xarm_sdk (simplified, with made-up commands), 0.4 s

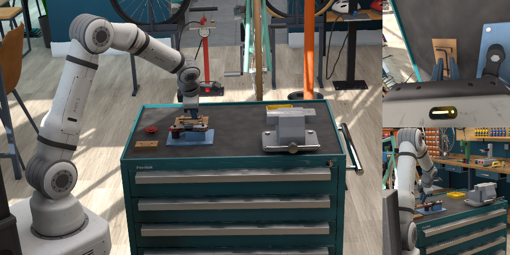R 648 71 43, 37 33 -87, -62 -61 -49, 12. Base. Camera -640 -1465 856, 58 71 -40, 75 -66 -6
arm.set_servo_cartesian([647.6, 70.7, 43.5, -150.3, -0.9, -46.1])
arm.set_gripper_position(95)
base.move(0.0, 0.0, 0.0)

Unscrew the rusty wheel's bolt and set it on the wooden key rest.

arm.set_servo_cartesian([626.6, 44.9, 94.3, -153.9, 8.5, -64.1])
base.move(0.3, 0.0, 0.0)
